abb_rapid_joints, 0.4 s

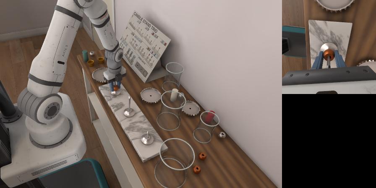R joints -30 32 126 1 21 108, 418 212 65, 0 0 -100, 98 20 0, 32. Torso joints 481. Base. Camera 117 -595 865, 36 62 -70, 89 -45 6
MoveAbsJ [-30.4,32.3,126.4,0.8,21.4,108.1], vmax, fine, tool0;
g_MoveTo 32.0;
Set_torso [480.6];
Set_base [0.0,0.0,0.0];

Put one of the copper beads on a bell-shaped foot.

MoveAbsJ [-30.5,32.4,126.4,0.6,21.3,108.3], vmax, fine, tool0;
g_MoveTo 54.0;
